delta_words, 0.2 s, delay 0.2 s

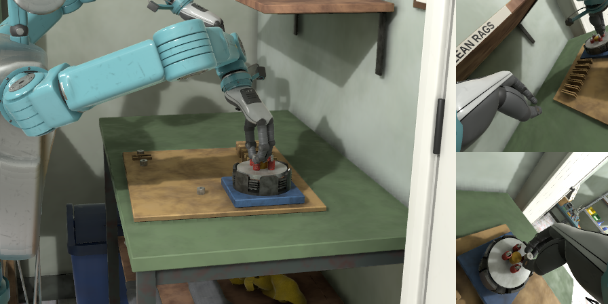R 64 457 1481, 0 100 0, 47 0 -88, 13, tips 14 33 124, 24 60 125, 6 62 126. L -37 326 1902, 17 98 -5, -95 18 27, 1, tips 16 -35 124, 16 -59 125, 7 -43 74. Base. Camera 561, 0 29 96, 100 -1 0

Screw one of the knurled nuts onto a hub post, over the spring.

R left 1 up 12 near 1 ccw 7t500500500m500500500 L right 0 open 1t500501500i500500500m500500500 B500500500
